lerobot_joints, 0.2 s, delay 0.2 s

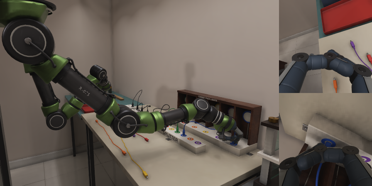R joints 7 39 58 134 45 82, 846 -364 39, 58 -6 -81, -39 85 -34, 0, tips 0 -9 144, 12 -22 97, -12 11 142. L joints -1 6 135 148 103 -57, 448 386 176, -9 81 -57, 90 -18 -40, 0, tips 0 11 146, 12 21 97, -12 -24 147. Torso joints 552. Base. Camera 82 -842 419, 48 86 -19, 87 -49 0
{"right_j1.pos": 6.6, "right_j2.pos": 39.0, "right_j3.pos": 58.3, "right_j4.pos": 134.1, "right_j5.pos": 45.3, "right_j6.pos": 82.1, "right_grip.pos": 0, "right_thumb_x.pos": 0.0, "right_thumb_y.pos": -9.2, "right_thumb_z.pos": 144.4, "right_index_x.pos": 11.5, "right_index_y.pos": -21.7, "right_index_z.pos": 97.2, "right_middle_x.pos": -11.5, "right_middle_y.pos": 10.8, "right_middle_z.pos": 142.3, "left_j1.pos": -0.7, "left_j2.pos": 5.9, "left_j3.pos": 135.1, "left_j4.pos": 148.0, "left_j5.pos": 102.8, "left_j6.pos": -57.2, "left_grip.pos": 0, "left_thumb_x.pos": 0.0, "left_thumb_y.pos": 11.0, "left_thumb_z.pos": 145.9, "left_index_x.pos": 11.5, "left_index_y.pos": 21.5, "left_index_z.pos": 97.3, "left_middle_x.pos": -11.5, "left_middle_y.pos": -24.4, "left_middle_z.pos": 146.6, "t1.pos": 551.6, "forward.pos": 0.0, "left.pos": 0.0, "turn_left.pos": 0.0}

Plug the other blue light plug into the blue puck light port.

{"right_j1.pos": 6.6, "right_j2.pos": 39.1, "right_j3.pos": 58.2, "right_j4.pos": 134.0, "right_j5.pos": 45.3, "right_j6.pos": 82.1, "right_grip.pos": 0, "right_thumb_x.pos": 0.0, "right_thumb_y.pos": -13.8, "right_thumb_z.pos": 147.8, "right_index_x.pos": 11.5, "right_index_y.pos": -22.0, "right_index_z.pos": 97.3, "right_middle_x.pos": -11.5, "right_middle_y.pos": 20.8, "right_middle_z.pos": 139.3, "left_j1.pos": -0.7, "left_j2.pos": 5.9, "left_j3.pos": 135.2, "left_j4.pos": 148.0, "left_j5.pos": 102.8, "left_j6.pos": -57.2, "left_grip.pos": 0, "left_thumb_x.pos": 0.0, "left_thumb_y.pos": 11.1, "left_thumb_z.pos": 145.8, "left_index_x.pos": 11.5, "left_index_y.pos": 21.7, "left_index_z.pos": 97.8, "left_middle_x.pos": -11.5, "left_middle_y.pos": -24.3, "left_middle_z.pos": 146.7, "t1.pos": 551.8, "forward.pos": 0.0, "left.pos": -0.1, "turn_left.pos": 0.0}
